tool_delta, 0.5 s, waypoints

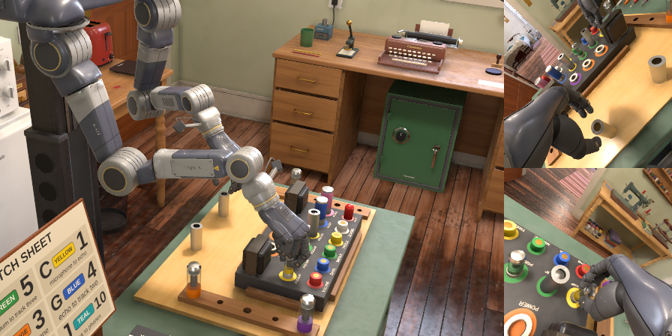R 130 809 1134, 2 100 -1, 87 -2 -49, 10, tips 14 34 123, 25 58 125, 5 60 124, -10 43 56, -22 42 51. L -26 809 1451, 0 100 -1, -80 0 59, 41, tips 15 -19 124, 24 -75 125, 6 -75 125, -10 -40 66, -21 -39 59. Base. Camera 1754, 3 46 89, 100 -6 0

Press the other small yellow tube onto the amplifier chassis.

R498501494503500500490t503518494i497490496m502491497r500500499l500500501 L500498500500500500500t500500500i500500500m500500500l500500500 B500500500
